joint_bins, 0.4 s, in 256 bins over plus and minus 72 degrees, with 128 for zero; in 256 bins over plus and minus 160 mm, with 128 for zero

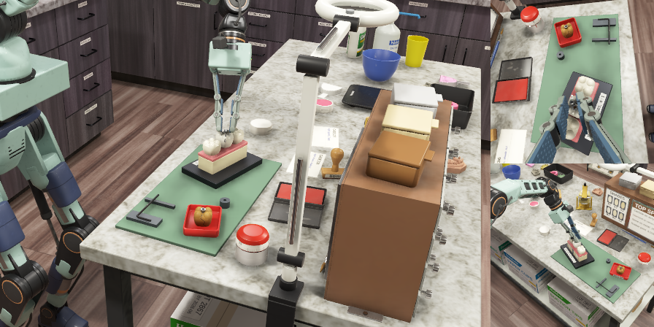R joints -9 44 9 76 -44 65 -73, 661 15 125, 20 -50 -84, -94 -35 -1, 17. Torso joints 395. Base. Camera 1164 -1109 701, -33 81 -48, 92 40 5

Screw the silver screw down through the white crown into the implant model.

128 129 128 127 128 129 128 31 128 128 128 128
